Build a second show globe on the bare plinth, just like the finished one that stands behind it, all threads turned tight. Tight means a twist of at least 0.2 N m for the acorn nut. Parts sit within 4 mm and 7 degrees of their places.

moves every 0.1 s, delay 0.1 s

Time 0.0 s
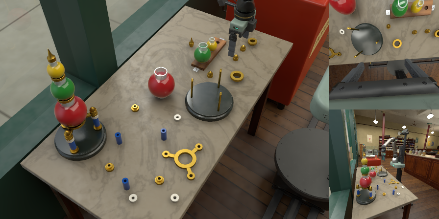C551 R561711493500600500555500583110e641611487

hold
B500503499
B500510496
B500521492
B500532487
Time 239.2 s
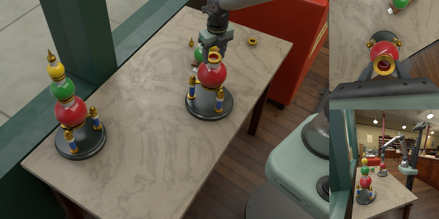C551 R537714478500600500590500544057e599611428

hold
hold
R500495500
R500486500
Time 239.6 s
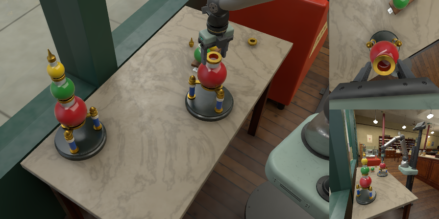C551 R537714478500600500590500544070e599611428

R500481504
R500481512
R499488525500500500487
R498497540
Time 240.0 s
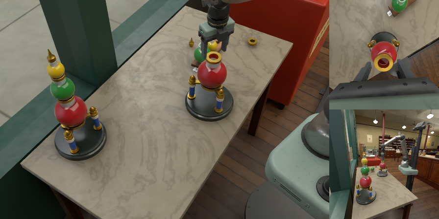C551 R537707481500600500590500544070e600611427

R497506549
R498512551
R498516549500500500500
R498519548
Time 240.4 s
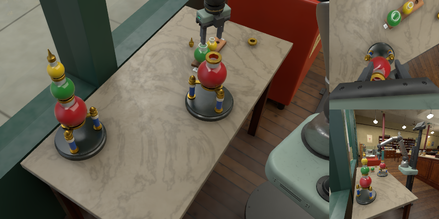C551 R536708500500600500590500544057e593616438

R498523547
R498526546
R498530543
R498534539
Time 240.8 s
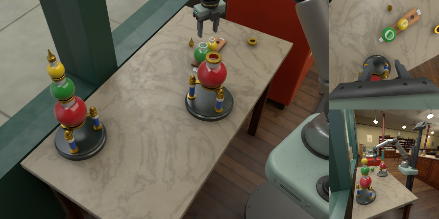C551 R535718521500600500590500544057e586627454

R498537532
R498539524
R498534515
R499526508
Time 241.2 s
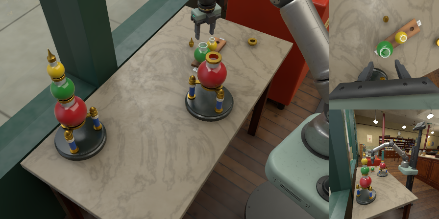C551 R534734536500600500590500544057e580640466

R500517502
R500510500
R500505500
R500502500
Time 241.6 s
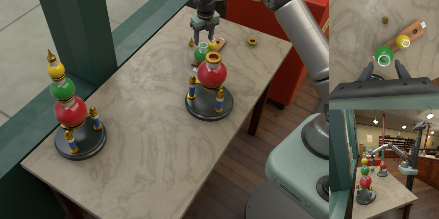C551 R534743538500600500590500544057e579644469

hold
hold
R500509500
R500518500
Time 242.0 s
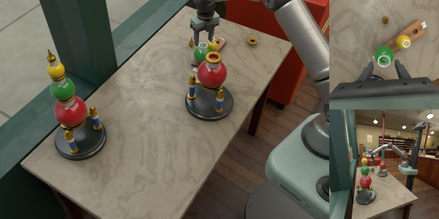C551 R534743538500600500590500544057e579644469

R500520500
R500515499
R500508499
hold
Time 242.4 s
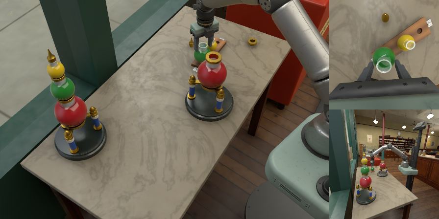C551 R534751537500600500590500544057e577648471

hold
R500500501500500500460
R500500501500500500460
R500500500500500500460
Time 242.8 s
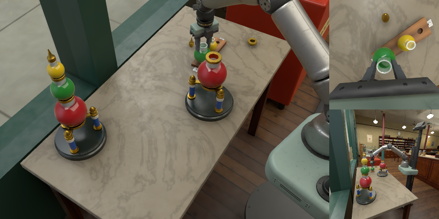C551 R534751538500600500590500544038e577648471

R500500500500500500490
R500500500500500500490
R500500500500500500490
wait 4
R500490500
R500479499
R500464497
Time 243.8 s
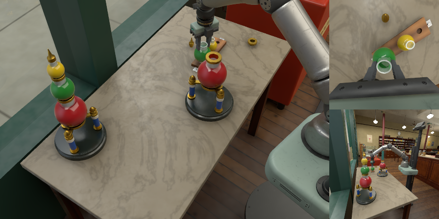C551 R534749538500600500590500544038e578647471

R500454493
R500450487
R501451482
R501453477
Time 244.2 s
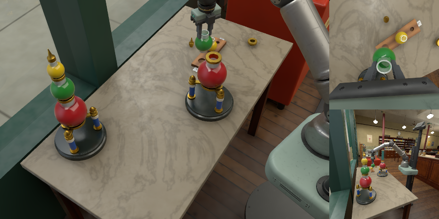C551 R534729533500600500590500544038e581638465

R501454472
R501457468
R502459466
R502461464
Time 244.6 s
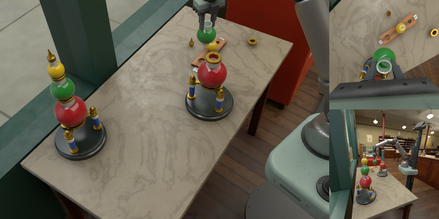C551 R535710521500600500590500544038e587626453

R502463462
R502466460
R502468458
R502471456
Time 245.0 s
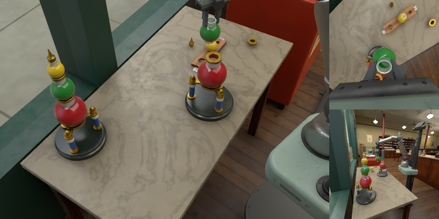C551 R536694503500600500590500544038e594616439

R501474455
R502481457
R502488462
R501498473
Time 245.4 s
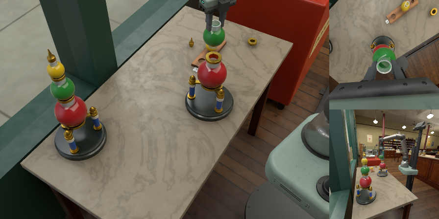C551 R537684484500600500590500544038e603610427

R500506485
R500508494
R500505498
R500502500
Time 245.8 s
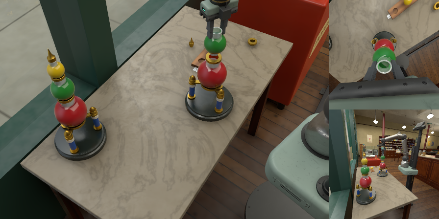C551 R537687478500600500590500544038e606608423

hold
hold
R500503500
R500506500
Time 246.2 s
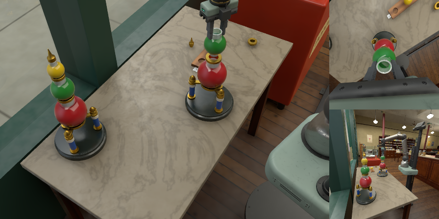C551 R537687478500600500590500544038e606609423

R500507500
R500507500
R500508500
R500508500
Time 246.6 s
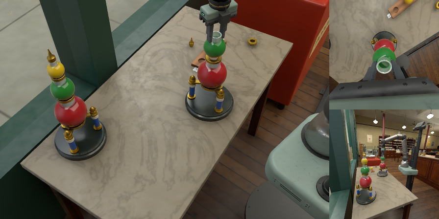C551 R537691478500600500590500544038e605609423

R500507500
R500505500
R500502500
hold
